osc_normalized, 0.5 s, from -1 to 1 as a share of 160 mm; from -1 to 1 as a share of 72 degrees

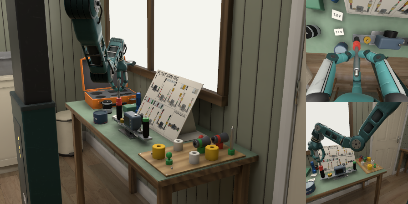R 386 413 191, 0 -1 -100, -44 -90 1, 8, tips 0 -14 152, 10 6 152, -10 6 152. Base. Camera -346 -1297 635, 46 85 -27, 88 -48 0

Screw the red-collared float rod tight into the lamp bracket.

[-0.003, -0.004, -0.006, 0.000, 0.001, 0.175, 1.00, 0.000, -0.081, 0.037, 0.113, 0.063, 0.069, -0.107, 0.063, 0.063, 0.000, 0.000, 0.000]
